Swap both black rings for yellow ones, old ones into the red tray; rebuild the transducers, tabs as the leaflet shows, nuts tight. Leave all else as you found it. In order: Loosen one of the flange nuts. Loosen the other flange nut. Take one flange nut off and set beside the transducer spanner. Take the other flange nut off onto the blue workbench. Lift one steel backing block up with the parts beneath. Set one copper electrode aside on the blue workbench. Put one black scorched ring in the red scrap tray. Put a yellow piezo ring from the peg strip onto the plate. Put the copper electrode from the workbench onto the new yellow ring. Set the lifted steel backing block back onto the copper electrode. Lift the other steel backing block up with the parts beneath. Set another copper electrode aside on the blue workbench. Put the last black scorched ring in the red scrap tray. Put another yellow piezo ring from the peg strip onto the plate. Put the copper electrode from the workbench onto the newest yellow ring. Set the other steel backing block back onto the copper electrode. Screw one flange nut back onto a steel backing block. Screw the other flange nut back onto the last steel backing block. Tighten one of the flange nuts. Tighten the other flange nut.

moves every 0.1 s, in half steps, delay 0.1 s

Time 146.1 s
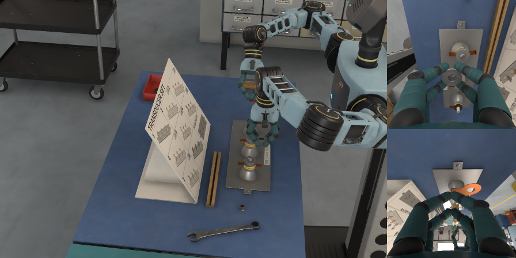C535 R557760678493582442599500488000t519494630i519505631m481505630r481494630e620715755 L560752601500600500401500512008t520512629i519488629m481485630r481515630e583690529

R529590566
R519590540
R509576517502500500500
R505558505
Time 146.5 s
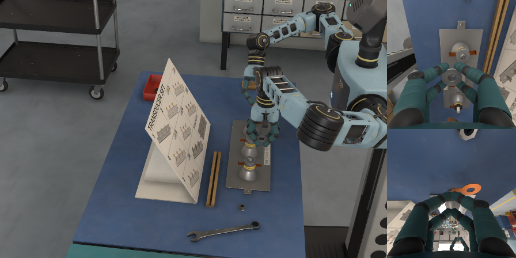C535 R562774688493582443599500488000t519494630i519505631m481505630r481494630e632718756 L560752601500600500401500512008t520512629i519488629m481485630r481515630e583690529

R504536499
R504518499
hold
hold
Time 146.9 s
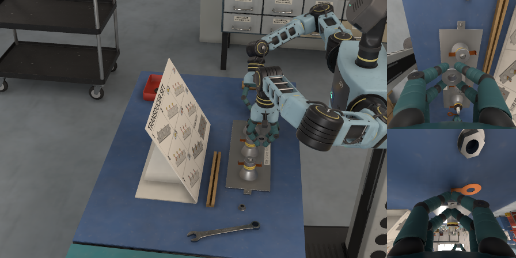C535 R562780688493582443599500488000t519494630i519505631m481505630r481494630e631718756 L560752601500600500401500512008t520512629i519488629m481485630r481515630e583690529

hold
R500498498t500508496i500487493m500487493r500513493
R498498498t500503499i500495498m500495498r500504498
Rt500499500i500501500m500501500r500499500
Rt500497500i500503500m500503500r500497500
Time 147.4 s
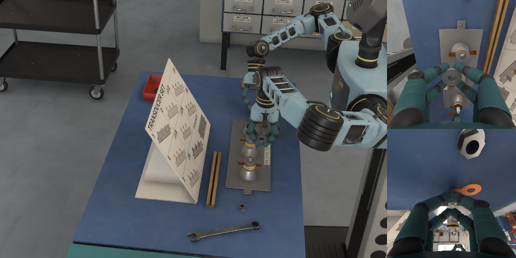C535 R562780688493582443599500488000t519494630i519506631m481505630r481494630e631718756 L560752601500600500401500512008t520512629i519488629m481485630r481515630e583690529

Rt500495500i500505500m500505500r500495500
R502496500t500482500i500519499m500517500r500484500
R502482500t500477501i500524500m500524501r500478501
R502462498500498502500i500519500m500520500
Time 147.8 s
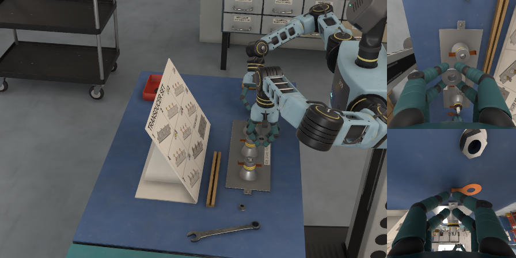C535 R561780688493582443599500488011t519486630i519513631m481512631r481487631e631718756 L560752601500600500401500512008t520512629i519488629m481485630r481515630e583690529

R501430492503492506500t500491500r500488500
R499404482510480511500
R493398459524454524500
R487410435539424538500m500501500e405472487 Le500502500
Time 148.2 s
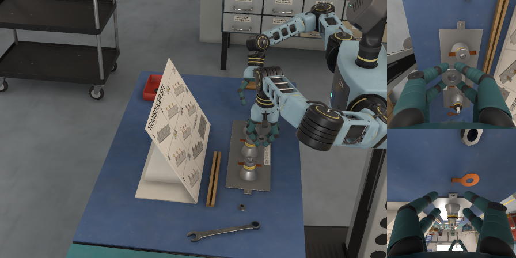C535 R561772688493583444600502491047t519468631i519531631m481531631r481469631e631717756 L560752601500600500401500512008t520512629i519488629m481485630r481515630e583690529

R482438418548400545500e366456471
R479460410552386546500e349446456
R479474406553378540500
R480482404554374534500
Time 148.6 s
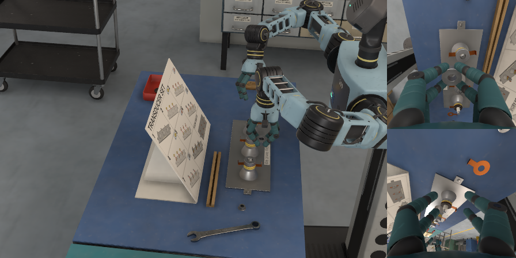C535 R559760678497592461591519536047t519468631i519532631m481531631r481468631e615712753 L560752601500600500401500512008t520512629i519488629m481485630r481515630e583690529

R480488404553370524500
R483502406549374516500
R485534423538396510500
R491568445527426504500e422500420
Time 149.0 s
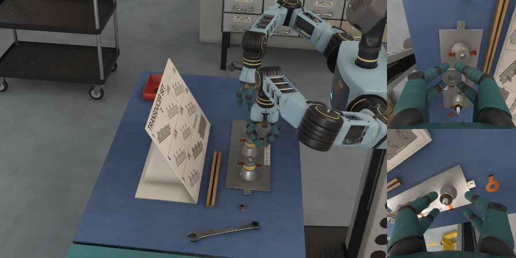C535 R555759664500599488545511589048t519468631i519532631m481531631r481468631e591704739 L560752601500600500401500512008t520512629i519488629m481485630r481515630e583690529

R497580468514458502500
R502574486
R503550495502492502500
hold
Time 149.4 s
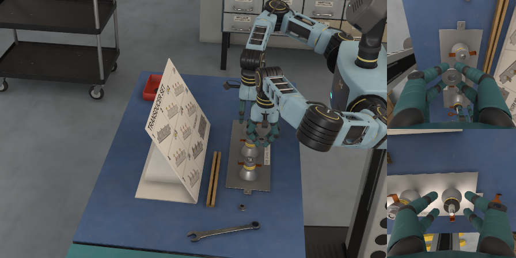C535 R554769657501600500514500599048t519468631i519532631m481531631r481468631e580705729 L560752601500600500401500512008t520512629i519488629m481485630r481515630e583690529

hold
hold
hold
hold
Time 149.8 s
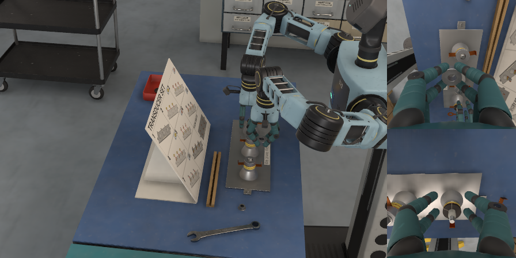C535 R554772657501600500512500599048t519468631i519532631m481531631r481468631e580706728 L560752601500600500401500512008t520512629i519488629m481485630r481515630e583690529

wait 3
Rt500505500i500495500m500495500r500505500
R500498502498500502500
Rt500505500i500495500m500495500r500505500
Rt500505500i500495500m500495500r500505500
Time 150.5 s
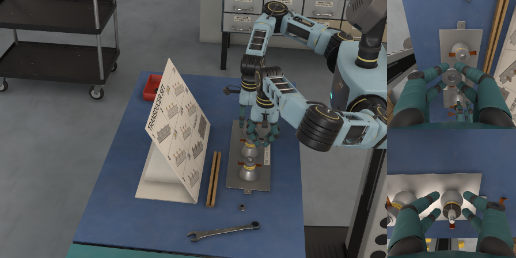C535 R554772657500600500513500599040t519472631i519528631m481528631r481471631e580706728 L560752601500600500401500512008t520512629i519488629m481485630r481515630e583690529

Rt500502500i500498500m500499500r500502500
Rt500503499i500494499m500494499r500506499
Rt500505498i500490497m500490497r500510497
R502496500
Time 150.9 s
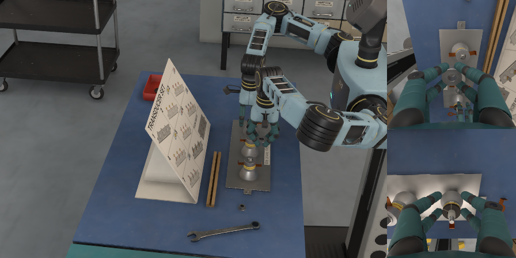C535 R554772658500600499512501599031t519476630i519523631m481525631r481474631e580706729 L560752601500600500401500512008t520512629i519488629m481485630r481515630e583690529

R502484500t500505499i500493498m500489497r500511497
R504470499m500490498r500510498
R504454499
R502444500t500496502i500508503m500498501r500502501
